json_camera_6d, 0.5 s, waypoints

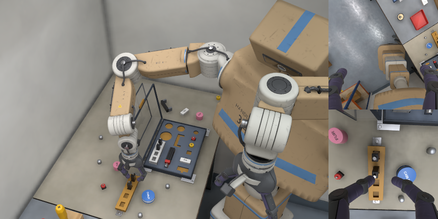R -120 264 1411, 2 70 71, 95 21 -23, 29, tips 0 -23 146, 0 22 147. L 172 201 775, -1 71 71, -66 -53 53, 126, tips 0 75 146, 0 -74 147. Base. Camera 1275, -1 -70 -71
{"right": {"position": [-0.120, 0.264, 1.411], "rotation": [0.311, -0.681, 0.663, 0.950, 0.210, -0.230], "gripper": 0.029, "thumb": [0.000, -0.023, 0.146], "index": [0.000, 0.022, 0.147]}, "left": {"position": [0.172, 0.201, 0.775], "rotation": [-0.754, 0.460, -0.468, -0.657, -0.534, 0.532], "gripper": 0.126, "thumb": [0.000, 0.075, 0.146], "index": [0.000, -0.074, 0.147]}, "base": [0.000, 0.000, 0.000]}

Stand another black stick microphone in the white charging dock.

{"right": {"position": [-0.139, 0.271, 1.419], "rotation": [0.311, -0.678, 0.667, 0.950, 0.215, -0.225], "gripper": 0.029, "thumb": [0.000, -0.023, 0.146], "index": [0.000, 0.022, 0.147]}, "left": {"position": [0.173, 0.200, 0.774], "rotation": [-0.754, 0.461, -0.468, -0.657, -0.535, 0.532], "gripper": 0.126, "thumb": [0.000, 0.075, 0.146], "index": [0.000, -0.074, 0.147]}, "base": [0.000, 0.000, 0.000]}
